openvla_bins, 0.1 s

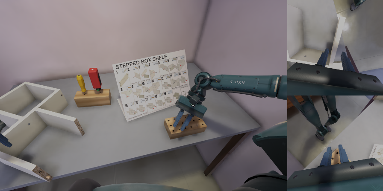R 149 128 564, -42 88 22, -89 -45 9, 23. L -449 173 415, -5 72 69, -29 65 -70, 40. Base. Head -22 42. Camera 580, 0 -74 -67

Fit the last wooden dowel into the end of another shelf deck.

147 123 133 113 141 131 53 128 128 128 128 128 128 92 128 128 128 128 128
